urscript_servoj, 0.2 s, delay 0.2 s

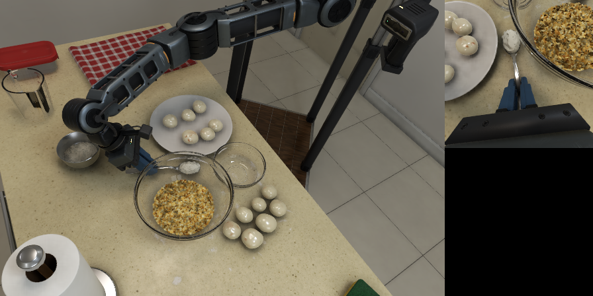R joints 58 81 -86 41 -73 105 -125, 837 -350 21, -18 50 -85, 94 35 1, 12. Torso joints 322. Camera 1264 -128 717, -62 -6 -78, -24 96 12
servoj([1.0195, 1.4155, -1.4989, 0.7197, -1.2685, 1.8320, -2.1828])
rq_move(221)
set_torso([0.322])

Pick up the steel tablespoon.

servoj([1.0237, 1.4172, -1.4976, 0.7308, -1.2665, 1.8327, -2.1750])
rq_move(255)
